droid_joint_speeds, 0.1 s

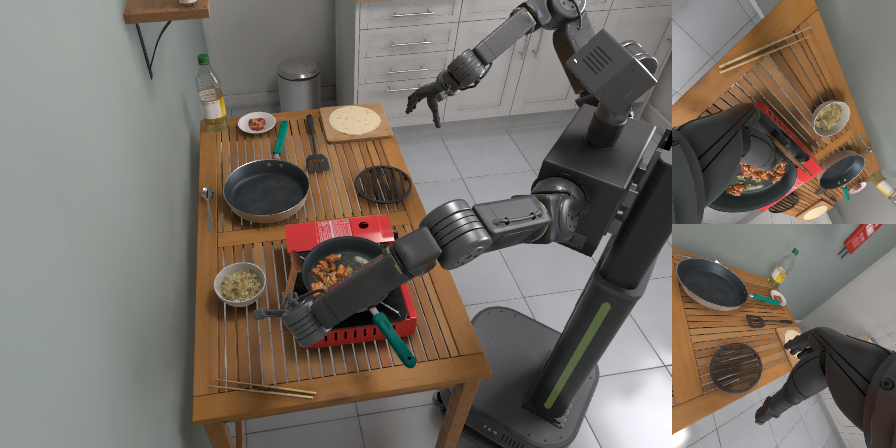R joints 139 18 -119 110 -87 69 -83, 486 -25 301, 0 0 -100, 98 -18 0, 81, tips 13 -10 103, 18 89 104, 3 90 105, -11 90 102, -24 88 86. L joints -29 123 -37 63 28 66 -117, 455 607 211, 77 -62 -17, 10 -16 98, 0, tips 0 -39 100, 16 -30 100, 4 -51 107, -10 -36 99, -24 -40 92. Torso joints 628. Camera -32 1091 1108, 42 -57 -71, -81 -58 -1

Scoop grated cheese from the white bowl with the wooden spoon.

[0.00, 0.00, 0.00, -0.01, 0.00, 0.00, 0.00, 0.00, 0.000, 0.000, 0.000, 0.000, 0.000, 0.000, 0.000, 0.000, 0.000, 0.000, 0.000, 0.000, 0.000, 0.000, 0.000, 0.58, 0.38, -0.28, 0.73, -0.05, -0.76, -0.40, 1.00, 0.000, 0.000, 0.000, 0.000, -0.015, 0.005, 0.000, 0.000, 0.000, 0.000, 0.000, 0.000, 0.000, 0.000, 0.000, 0.000]
